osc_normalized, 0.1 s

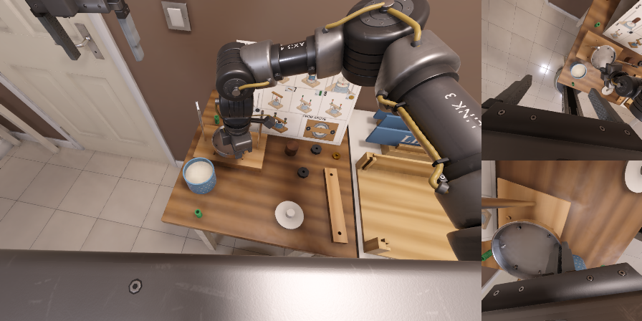R 473 19 100, -2 -1 -100, -94 -34 2, 3. L 482 259 416, 0 0 -100, 0 -100 0, 110. Base. Camera 120 2 641, 52 1 -85, 2 -100 0

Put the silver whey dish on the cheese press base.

[0.034, 0.024, -0.031, -0.009, -0.001, -0.063, 1.00, 0.000, 0.000, 0.000, 0.000, 0.000, 0.000, -1.00, 0.000, 0.000, 0.000]
